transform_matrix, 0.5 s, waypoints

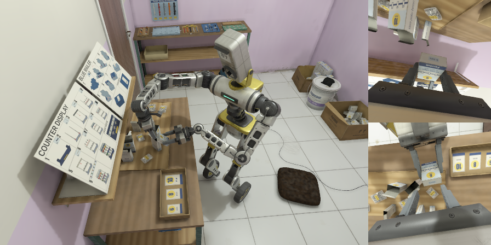R 527 -200 242, -18 13 -98, 55 83 1, 55. L 490 -162 187, 81 -56 -18, 57 82 0, 51. Base. Camera 965 527 1104, -49 -53 -69, -70 71 -4
right matrix: -0.814 0.553 -0.181 0.527 0.538 0.833 0.127 -0.200 0.221 0.006 -0.975 0.242; gripper: 0.055
left matrix: -0.150 0.567 0.810 0.490 0.102 0.824 -0.558 -0.162 -0.983 -0.001 -0.181 0.187; gripper: 0.051
base: 0.000 0.000 0.000

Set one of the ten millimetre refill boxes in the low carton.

right matrix: -0.984 0.175 -0.035 0.483 0.175 0.984 0.021 -0.269 0.038 0.015 -0.999 0.215; gripper: 0.088
left matrix: -0.324 0.589 0.740 0.553 0.248 0.808 -0.535 -0.073 -0.913 0.010 -0.408 0.193; gripper: 0.049
